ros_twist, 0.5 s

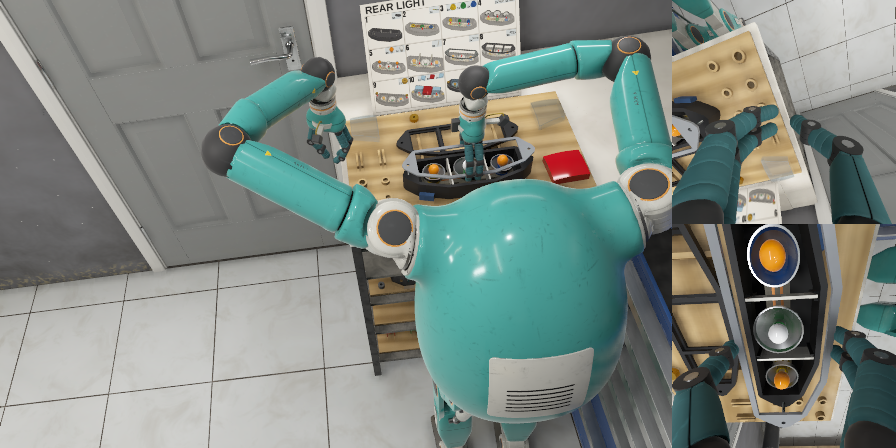R 384 15 976, 1 2 -100, -100 -2 -1, 100, tips 0 -59 147, 12 58 148, -12 58 147. L 391 340 1042, -2 0 -100, 34 94 0, 13, tips 0 15 146, 12 -14 147, -12 -15 147. Base. Camera -637 251 2099, 61 7 -79, -5 -99 -12

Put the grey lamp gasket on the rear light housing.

right_twist: {linear: {x: 0.000, y: 0.000, z: -0.016}, angular: {x: 0.00, y: 0.00, z: 0.00}}
right_gripper: {position: 0.085}
right_thumb: {thumb_x: 0.000, thumb_y: 0.000, thumb_z: 0.000}
right_index: {index_x: 0.000, index_y: 0.000, index_z: 0.000}
right_middle: {middle_x: 0.000, middle_y: 0.000, middle_z: 0.000}
left_twist: {linear: {x: 0.000, y: 0.000, z: 0.000}, angular: {x: 0.00, y: 0.00, z: 0.00}}
left_gripper: {position: 0.012}
left_thumb: {thumb_x: 0.000, thumb_y: 0.000, thumb_z: 0.000}
left_index: {index_x: 0.000, index_y: 0.000, index_z: 0.000}
left_middle: {middle_x: 0.000, middle_y: 0.000, middle_z: 0.000}
cmd_vel: {linear: {x: 0.000, y: 0.000}, angular: {z: 0.000}}
